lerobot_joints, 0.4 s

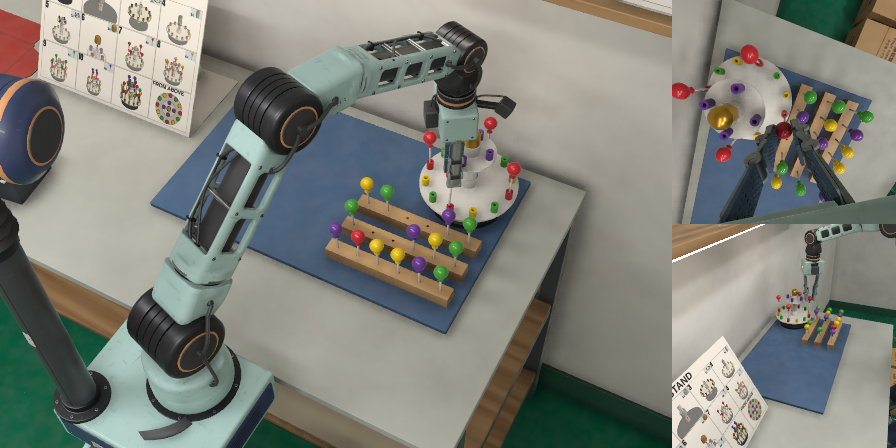R joints 17 35 -3 77 2 68 36, 573 -186 177, 1 -1 -100, -82 -57 0, 24. Torso joints 306. Base. Camera -441 -613 1421, 51 35 -78, 50 -87 -6
{"j1.pos": 16.9, "j2.pos": 34.9, "j3.pos": -3.0, "j4.pos": 77.1, "j5.pos": 1.6, "j6.pos": 67.6, "j7.pos": 35.6, "grip.pos": 17, "t1.pos": 305.6, "forward.pos": 0.0, "left.pos": 0.0, "turn_left.pos": 0.0}

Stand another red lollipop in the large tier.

{"j1.pos": 15.9, "j2.pos": 32.2, "j3.pos": -3.5, "j4.pos": 85.0, "j5.pos": 0.8, "j6.pos": 58.4, "j7.pos": 36.5, "grip.pos": 14, "t1.pos": 305.6, "forward.pos": 0.0, "left.pos": 0.0, "turn_left.pos": 0.0}
